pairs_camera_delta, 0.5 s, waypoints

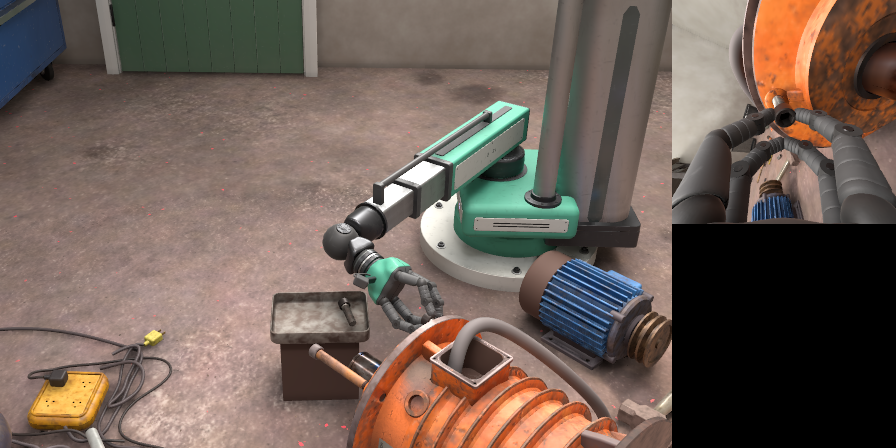R 175 171 1463, 67 55 -50, -44 84 33, 17, tips 19 -15 145, 18 18 147, -18 5 144, -18 -5 144. Camera 1184, -1 -86 -51

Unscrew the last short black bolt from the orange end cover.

position x=-14 y=+15 z=-1 rotation rx=-38.1 ry=-34.6 rz=+30.1 grip=-15 thumb thumb_x=-1 thumb_y=+22 thumb_z=-10 index index_x=+0 index_y=-35 index_z=-20 middle middle_x=+0 middle_y=-28 middle_z=-18 ring ring_x=+0 ring_y=+28 ring_z=-18
